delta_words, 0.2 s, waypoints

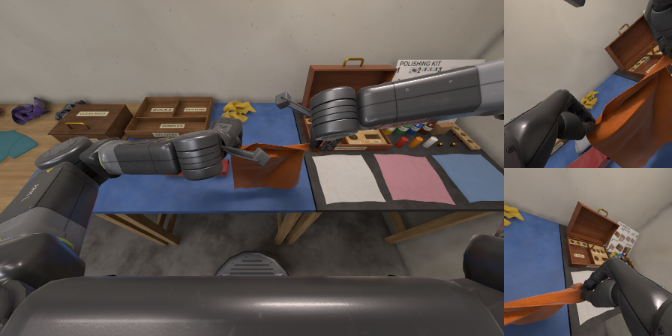R 182 364 342, 0 100 9, 57 -7 82, 0, tips 14 39 126, 21 51 126, 5 54 128, -12 47 122, -28 48 110. L -42 365 340, 7 94 33, -17 34 -93, 0, tips 14 -40 125, 20 -49 125, 5 -49 127, -13 -47 121, -27 -49 110. Base. Head 0 54. Camera 624, 0 82 58, 100 0 0

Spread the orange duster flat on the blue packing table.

R right 0t503525490i500486494m499491495r500500500l500500500 L right 0t503477491i499514494m500508496r500500500l500500500 B500500500
